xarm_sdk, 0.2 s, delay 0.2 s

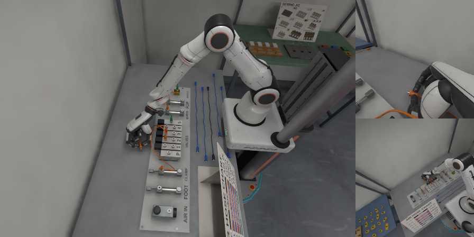R 631 174 28, -15 52 -84, 96 29 1, 0, tips 25 52 154, 26 80 156, 9 63 90, -14 59 80, -31 60 72. Base. Camera 460 617 903, -2 -60 -80, -100 -5 6
arm.set_servo_cartesian([630.6, 174.2, 27.7, 179.1, -32.5, 107.6])
arm.set_gripper_position(0)
arm.move_thumb(24.6, 52.1, 153.6)
arm.move_index(26.4, 79.6, 156.3)
arm.move_middle(9.1, 62.9, 89.5)
arm.move_ring(-14.3, 59.0, 79.6)
arm.move_little(-31.1, 59.7, 72.0)
base.move(0.0, 0.0, 0.0)

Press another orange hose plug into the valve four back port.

arm.set_servo_cartesian([622.3, 161.5, 132.9, 165.1, -19.5, 128.6])
arm.move_thumb(26.6, 66.1, 147.7)
arm.move_index(28.7, 65.7, 149.4)
arm.move_middle(9.1, 64.0, 88.6)
arm.move_ring(-14.3, 61.0, 78.6)
arm.move_little(-30.4, 59.6, 71.7)
base.move(-0.1, 0.0, 0.0)
